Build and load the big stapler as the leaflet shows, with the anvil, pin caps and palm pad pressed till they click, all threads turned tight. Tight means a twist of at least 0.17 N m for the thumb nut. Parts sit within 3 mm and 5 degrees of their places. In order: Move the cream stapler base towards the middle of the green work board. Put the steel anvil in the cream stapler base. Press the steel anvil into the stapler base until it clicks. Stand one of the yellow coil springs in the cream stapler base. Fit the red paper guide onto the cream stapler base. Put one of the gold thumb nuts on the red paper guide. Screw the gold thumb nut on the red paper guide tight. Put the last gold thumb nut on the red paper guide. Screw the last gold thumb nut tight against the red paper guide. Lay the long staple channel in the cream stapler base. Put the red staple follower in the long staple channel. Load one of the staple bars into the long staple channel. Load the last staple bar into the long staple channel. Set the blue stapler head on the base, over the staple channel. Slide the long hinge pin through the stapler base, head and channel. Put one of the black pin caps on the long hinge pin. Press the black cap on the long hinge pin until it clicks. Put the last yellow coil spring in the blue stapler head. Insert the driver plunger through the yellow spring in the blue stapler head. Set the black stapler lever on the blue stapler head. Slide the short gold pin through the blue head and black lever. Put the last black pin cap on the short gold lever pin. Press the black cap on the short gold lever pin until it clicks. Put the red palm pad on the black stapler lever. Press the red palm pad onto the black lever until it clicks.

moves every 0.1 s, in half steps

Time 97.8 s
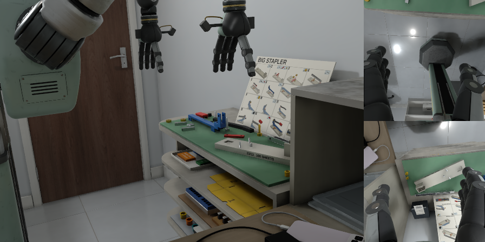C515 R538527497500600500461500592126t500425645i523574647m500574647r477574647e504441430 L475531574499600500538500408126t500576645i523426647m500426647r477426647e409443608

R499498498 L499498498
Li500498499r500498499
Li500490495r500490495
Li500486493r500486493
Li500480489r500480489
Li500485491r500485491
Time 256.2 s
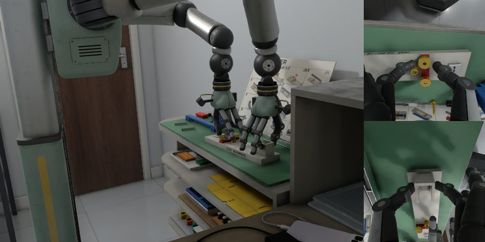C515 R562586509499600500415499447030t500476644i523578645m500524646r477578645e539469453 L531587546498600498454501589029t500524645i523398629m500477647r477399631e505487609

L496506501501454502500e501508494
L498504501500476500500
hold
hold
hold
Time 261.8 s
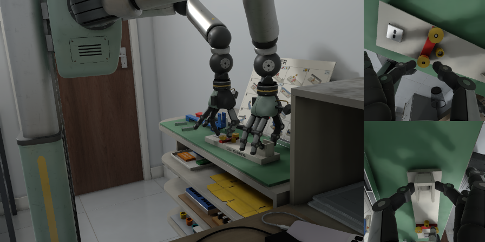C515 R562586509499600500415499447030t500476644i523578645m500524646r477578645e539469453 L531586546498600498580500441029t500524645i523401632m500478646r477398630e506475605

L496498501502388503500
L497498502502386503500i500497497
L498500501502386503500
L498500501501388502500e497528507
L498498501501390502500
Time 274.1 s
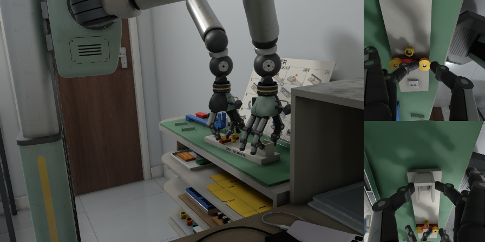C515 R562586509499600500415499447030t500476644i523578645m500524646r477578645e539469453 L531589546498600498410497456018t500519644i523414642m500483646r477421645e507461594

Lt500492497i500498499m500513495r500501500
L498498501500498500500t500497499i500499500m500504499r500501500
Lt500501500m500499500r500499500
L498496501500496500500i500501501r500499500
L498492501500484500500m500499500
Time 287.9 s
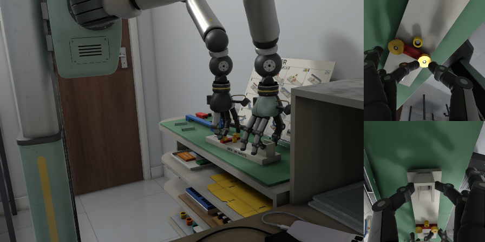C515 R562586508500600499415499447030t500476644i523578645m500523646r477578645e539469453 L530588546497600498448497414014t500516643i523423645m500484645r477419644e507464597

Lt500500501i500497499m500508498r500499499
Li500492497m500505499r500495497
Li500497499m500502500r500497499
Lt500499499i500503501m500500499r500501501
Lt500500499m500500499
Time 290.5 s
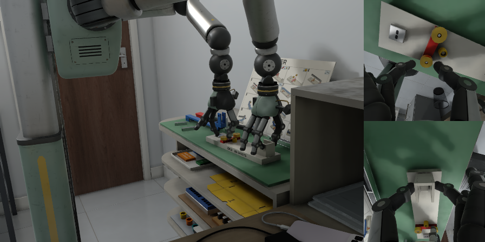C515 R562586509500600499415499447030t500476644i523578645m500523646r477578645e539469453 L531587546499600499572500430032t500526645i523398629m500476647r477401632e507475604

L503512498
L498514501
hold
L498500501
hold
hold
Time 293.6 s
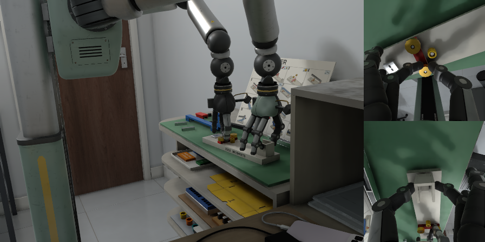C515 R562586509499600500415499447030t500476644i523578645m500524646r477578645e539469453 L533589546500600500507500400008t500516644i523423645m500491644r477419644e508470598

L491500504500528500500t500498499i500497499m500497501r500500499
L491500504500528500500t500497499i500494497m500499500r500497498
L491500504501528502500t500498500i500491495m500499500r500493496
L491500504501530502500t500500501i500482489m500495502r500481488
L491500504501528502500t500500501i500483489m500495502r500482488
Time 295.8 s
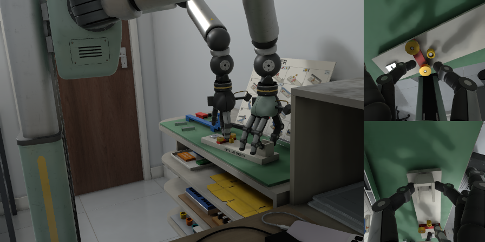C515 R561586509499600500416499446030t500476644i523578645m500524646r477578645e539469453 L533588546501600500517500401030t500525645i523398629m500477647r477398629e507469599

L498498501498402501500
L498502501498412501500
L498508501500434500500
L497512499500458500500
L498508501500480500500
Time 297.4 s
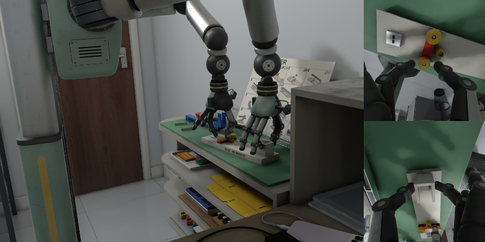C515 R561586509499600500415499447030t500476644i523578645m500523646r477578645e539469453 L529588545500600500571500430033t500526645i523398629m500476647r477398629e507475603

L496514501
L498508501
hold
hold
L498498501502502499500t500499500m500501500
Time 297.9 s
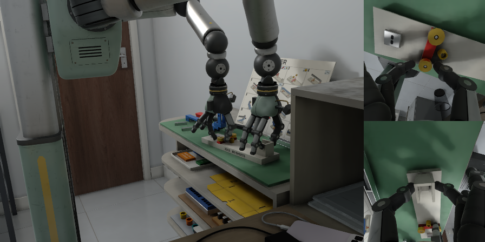C515 R562586509499600500415499447030t500476644i523578645m500523646r477578645e539469453 L529590545500600500571500429032t500526645i523398629m500476647r477398629e507476603

Lt500496500m500505500
L497498499500502500500t500495500m500506500
Lt500495500m500506500
Lt500495500m500505500
L498498501500504500500t500493498i500501501m500511496r500502502
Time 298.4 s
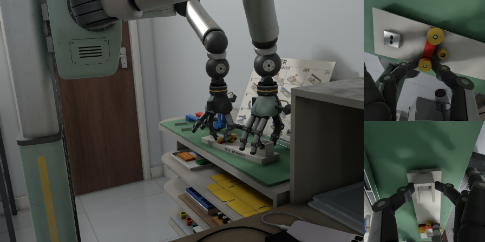C515 R562586509499600500415499447030t500476644i523578645m500523646r477578645e539469453 L529590545500600500570500428022t500521645i523398629m500482647r477398629e507476602

L497498502500514500500t500482492i500506505m500527486r500505504
L497500502500522500500t500473486m500538476r500506505
L498498501500526500500t500475488i500506505m500535480r500506505
L497498499500528500500t500474488i500506505m500536480r500506505
L494498499500528500500t500473487i500507505m500537478r500507505
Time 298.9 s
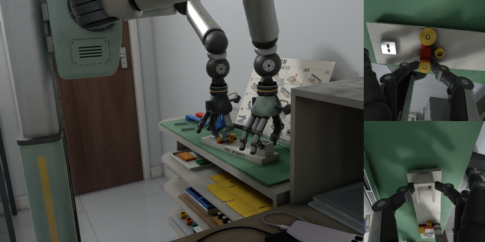C515 R561586509499600500415499447030t500476644i523578645m500524646r477578645e539469453 L529590545500600500555500417017t500519644i523404635m500485645r477404635e507475602

L496496501500528500500i500507505m500538478r500507505
L496496501500528500500i500507504r500507504
L496498501500530500500i500507504m500537478r500507504
L497498502500528500500i500506503m500536479r500507504
L498496501500528500500t500474488i500506503m500535480r500507504
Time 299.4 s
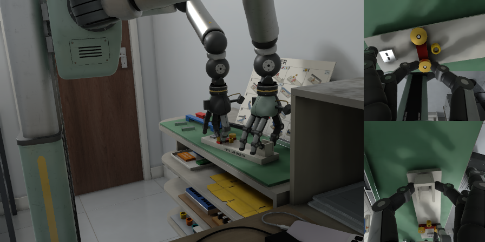C515 R561586509499600500416499446030t500476644i523578645m500524646r477578645e539469453 L529590545500600500529500404016t500519644i523416642m500485645r477416642e508473600

L498498501500528500500
L498498501500528500500t500475488i500505502m500534481r500504502
L498498501500522500500
L497498502500514500500t500476489i500503501m500533482
L497498502500510500500
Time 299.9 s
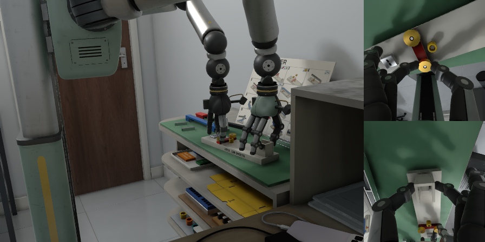C515 R561586509499600500415499447030t500476644i523578645m500524646r477578645e539469453 L529590545500600501512501401016t500519644i523422645m500485645r477421645e508471599

L497498502500510500500t500477489r500501500
L498498501500512500500m500532482
L498498501499512498500r500501500
L498498501499510498500
L497498502500510500500
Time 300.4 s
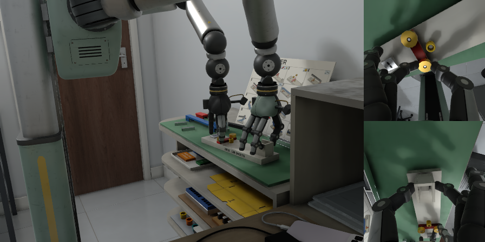C515 R561586509499600500415499447030t500476644i523578645m500524646r477578645e539469453 L529590545500600501503501400017t500519644i523422645m500485645r477422645e508470599

L497498502500512500500
R498498501 L498498501500498500500
hold
hold
hold
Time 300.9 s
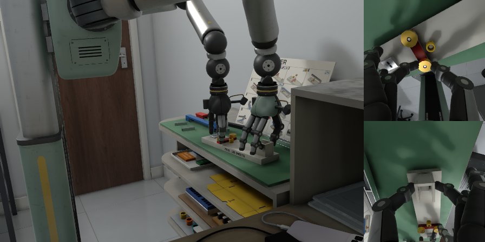C515 R561586509499600500415499447030t500476644i523578645m500524646r477578645e539469453 L529590545500600501503501400017t500519644i523422645m500485645r477422645e508470598

hold
L498498501499512498500
L498498501499524498500
L498498501500524500500
L498498501500518500500
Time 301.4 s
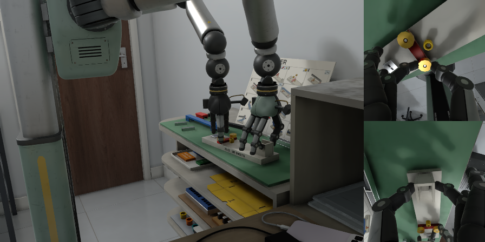C515 R561586509499600500415499447030t500476644i523578645m500524646r477578645e539469453 L529590545500600501491501400017t500519644i523422645m500484646r477422645e508469598

L498498501500510500500t500476488m500534481
hold
hold
Rt500506498m500490497 L497500499499504498500t500487495m500519492
Rt500499500m500499500 Lt500501500m500501500
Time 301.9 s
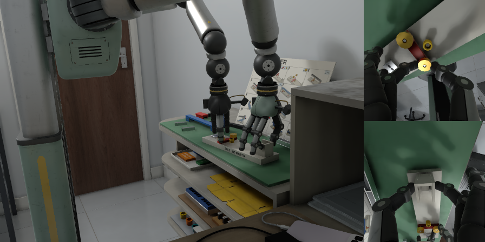C515 R561586509499600500415499447031t500476644i523578645m500525646r477578645e539469453 L529590545500600501488501401018t500519644i523422645m500483646r477422645e508469597

Rm500501500 Lm500499500
Rt500499500 Lt500501500
Rt500499500 L498498501t500501500
Rt500499500m500501500 Lt500501500i500498499m500499500r500498499
Rt500495500m500503500 Lt500505500m500496500
R497496499m500504500 Lt500505500
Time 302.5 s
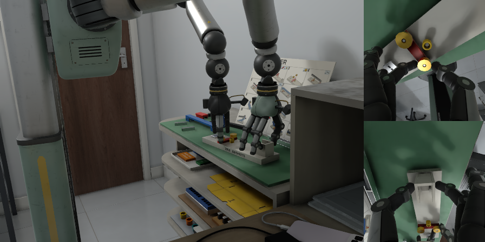C515 R561586509499600500415499447035t500474644i523578645m500527646r477578645e539469453 L529590545500600501487501401023t500522644i523422644m500481646r477422645e508469598

R497482499i500506497m500502500r500506497 Lt500503500i500496498m500496500r500497498
R497464499i500514492m500501500r500515492 L498496501i500487493r500488494
R498444501i500518489r500517491 L496480501i500484491r500486492
R497430502t500499500r500513492 L492462503i500487492r500484489
R497426502i500511492r500510492 L468456514i500489492r500488491
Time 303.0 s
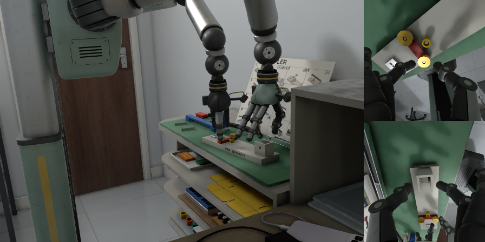C515 R562575509499600500415499447042t500469644i523594636m500529646r477595636e538463451 L529586545501600501487501401031t500525644i523406636m500476646r477407637e507466599

R497432499i500507494r500507494 L441462527t500501500i500492494
R498446501i500505496 L422470545i500494495r500495497
R498462501i500502498r500503497 L414474562r500497498
R498480504i500504497 L424474581
L441472595i500497498e451466588
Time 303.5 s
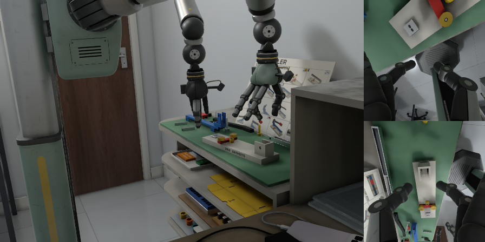C515 R561563509499600500415499447043t500469644i523601631m500529646r477602630e535456448 L510578559501600501487501401032t500526644i523400632m500476646r477397629e500458615

Ri500502498 L452468601498500501500e433482609
Rr500501500 L460466603i500498498e418510626
L464466608e406520622
R497498499 L471468608e397524612
L488468609e397518590
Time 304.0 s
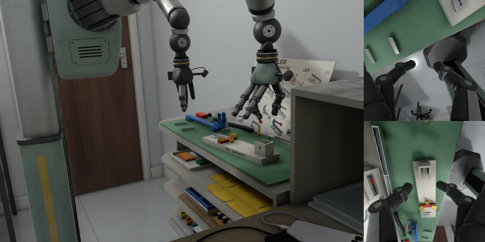C515 R562563509499600500415499447043t500469644i523603629m500529646r477603629e535456448 L500569587501600499487499401032t500526644i523397629m500476646r477398629e476459646

L506470607
L520476592
L528480578
L523484557
L515488538
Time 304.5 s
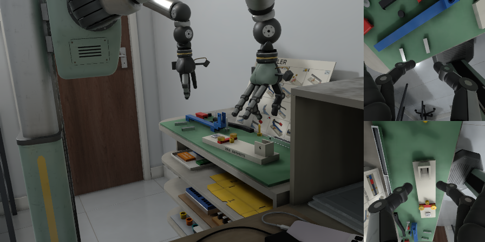C515 R561563509499600500415499447043t500469644i523603629m500529646r477603629e536456448 L504563610501600499487499401032t500526644i523397629m500476646r477398629e457460658

L508494519
hold
hold
hold
hold
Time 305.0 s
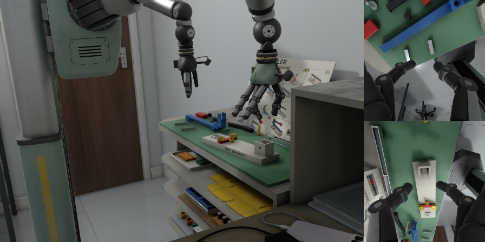C515 R561563509499600500415499447043t500469644i523603629m500529646r477603629e536456448 L505562613501600500487500401032t500526644i523397629m500476646r477398629e456460659

hold
L499498496
hold
hold
L498500497
hold
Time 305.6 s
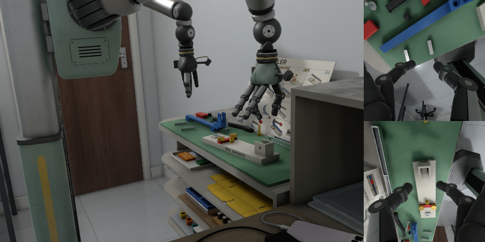C515 R561563509499600500415499447043t500469644i523603629m500529646r477603629e536456448 L506562612501600500487500401032t500526644i523397629m500476646r477398629e456460658

Rm500501500
Rt500493503i500496504m500507502r500496504 L497498499
Rt500479505i500487510m500521504r500487510
Rt500465502i500478514m500530502r500478514
Rt500466499i500476514m500536498r500476513
Rt500472496i500483509
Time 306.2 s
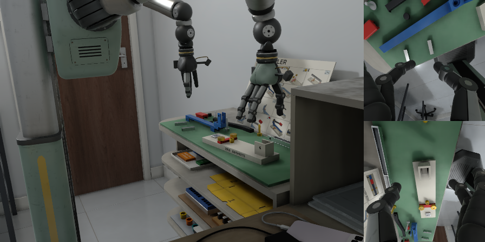C515 R561563509499600500415499447101t500441649i523583642m500559650r477583643e536456448 L505562612501600500487500401032t500526644i523397629m500476646r477398629e456460658

Rm500515497r500491504 L499498498
hold
hold
R504494502500510500500t500500499i500497500m500499499r500497500
R507490507500522500500t500504500i500494500m500495500r500494501
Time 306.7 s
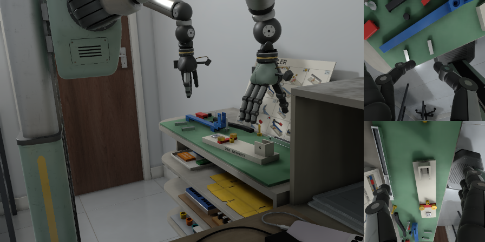C515 R562563509499600500414499449126t500425645i523574647m500573647r477573646e536456449 L506562612501600500487500401032t500526644i523397629m500476646r477398629e456460658

R513498513499538498500t500508500i500492500m500492500r500491500e506504523
R517510518499552498500t500510500i500491500m500490500r500490500
R519518521502562499500t500510499i500490499m500490499r500489499
R519518521502570499500t500508499i500490499m500490499r500490499
R519516518502574499500t500506500i500490500m500490500r500490500
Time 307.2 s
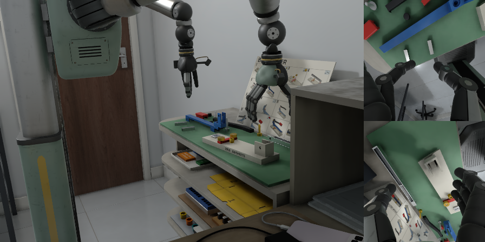C515 R567566515500600500400500497102t500438645i523558647m500558646r477557646e538461454 L506562612501600500487500401032t500526644i523397629m500476646r477398629e456460658

R518516517501572497500t500506500i500490500m500489500r500490500
R517516518501572497500t500507500i500489500m500489500r500489500
R515514519502572499500t500508499i500488500m500488500r500488500e507522524
R516514516502574499500t500509499i500488500m500489500r500488500
R516512516502572499500t500509500i500488500m500488500r500488500
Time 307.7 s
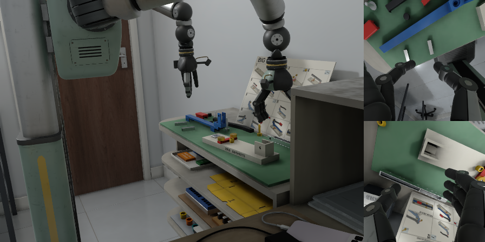C515 R572570520501600500420501561077t500448645i523542647m500542646r477541646e540468459 L506562612501600500487500401032t500526644i523397629m500476646r477398629e456460658

R516512516502574499500t500509500i500488500m500488500r500488500
R514512514502574499500t500510500i500488500m500488500r500488500
R514514514502574499500t500510500i500488500m500488500r500488500
R514514514502572499500t500510500i500495500m500495500r500495500e502514525
R516514516502572499500t500511500i500495500m500495500r500495500e502508528 Le507494496
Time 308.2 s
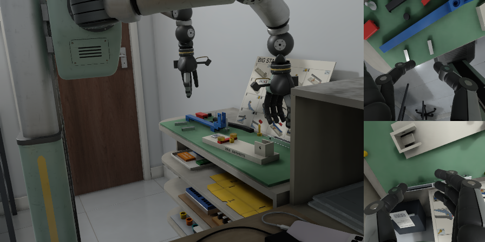C515 R576574524502600500477500597048t500460645i523526647m500526647r477525646e541475464 L506563612501600500487500401032t500526644i523397629m500476646r477398629e456460658

R514512517502574499500t500512500i500496500m500496500e503516527
R516514516504574499500t500512500e501526523 L499498498500500500500
R516516516504572499500t500502500i500498500m500499500e501530523
R517514518503572501500t500505498i500496499m500496499r500496499e499520534
R517516518502574499500t500503500i500499500m500499500r500499500e499516539
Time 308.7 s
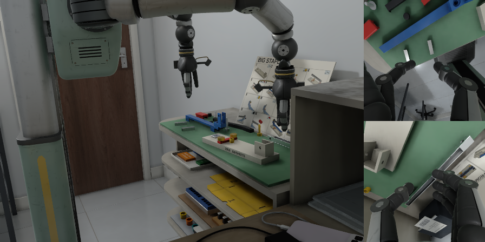C515 R581578529502600501544498590033t500472645i523522647m500522646r477522646e541480471 L506563612500600500487500401032t500526644i523397629m500476646r477398629e456459658

R518518519503574498500t500502500e497522535
R519520518504570499500t500505499i500498500m500498500r500498500e496530537
R519518518503562501500t500501500i500501500m500501500r500501500e494530542 Le503502498
R516522516502552499500i500501500m500501500e492528539
R511524512502534499500t500501500
